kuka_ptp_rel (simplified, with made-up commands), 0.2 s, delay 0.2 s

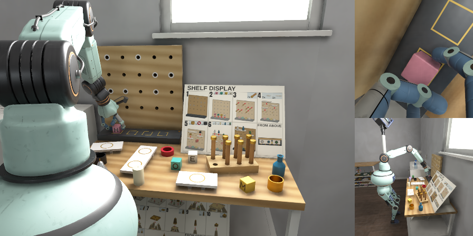R joints -19 62 73 -50 24 -116, 668 159 65, 44 -15 -89, -90 1 -44, 49, tips 0 29 103, 30 16 149, -30 16 149. Torso joints 301. Base. Camera -424 -311 502, 93 15 -33, 15 -99 -2

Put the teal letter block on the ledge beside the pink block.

GRIP(53.3)
SET_middle({middle_x 0.5, middle_y -0.4, middle_z -1.1})
